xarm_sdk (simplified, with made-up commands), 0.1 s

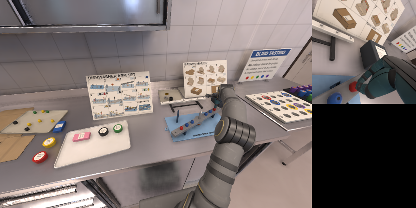R 537 -377 80, 0 -1 -100, 73 -68 1, 0, tips 13 34 103, 14 44 104, 5 37 57. Base. Camera 25 141 565, 78 -16 -61, -20 -98 0
arm.set_servo_cartesian([537.5, -377.0, 80.0, 179.5, 0.4, 47.1])
arm.set_gripper_position(0)
arm.move_thumb(13.0, 34.3, 102.8)
arm.move_index(14.3, 44.2, 103.9)
arm.move_middle(5.4, 36.6, 57.5)
base.move(0.0, 0.0, 0.0)

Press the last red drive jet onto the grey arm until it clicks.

arm.set_servo_cartesian([537.1, -373.0, 93.6, 179.7, 0.4, 47.1])
arm.move_thumb(13.4, 36.2, 102.2)
arm.move_index(14.7, 40.0, 102.8)
arm.move_middle(5.4, 36.5, 57.8)
base.move(0.0, -0.2, 0.0)
